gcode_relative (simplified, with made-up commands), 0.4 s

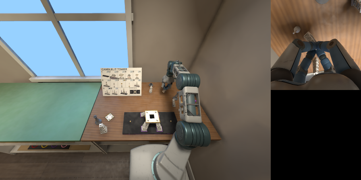R 693 -145 108, 0 0 -100, -50 87 0, 0, tips 0 -8 156, 9 0 157, 0 10 158, -9 0 157. Base. Head 0 45. Camera 21 163 753, 71 0 -71, 0 -100 0

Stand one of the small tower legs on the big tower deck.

G91 G1 X-1.1 Y0.5 Z6.8 A0.0 B0.0 C-0.1 S0.0
